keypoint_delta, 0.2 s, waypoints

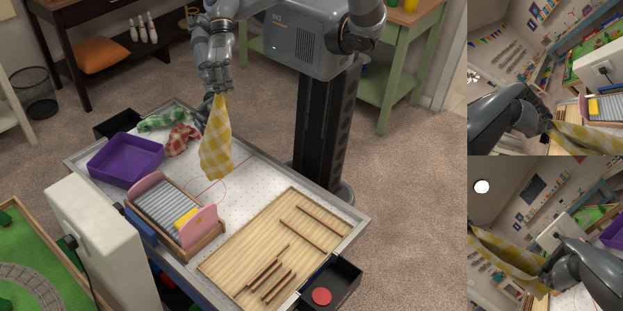R -91 851 1015, 47 10 -87, -88 -2 -48, 0, tips 15 42 123, 24 47 124, 6 48 125, -13 47 121. L -61 648 939, 12 97 -19, 13 18 98, 0, tips 16 -38 124, 24 -50 125, 6 -47 125, -13 -47 121. Base. Camera 1070, -3 69 72, 100 4 0

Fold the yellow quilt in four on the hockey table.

R461480491547513544553514535t505522490i499488495m500492496r500500500 L515504488499502515502504515t504475490i499516493m500507496r500500500 B500500500
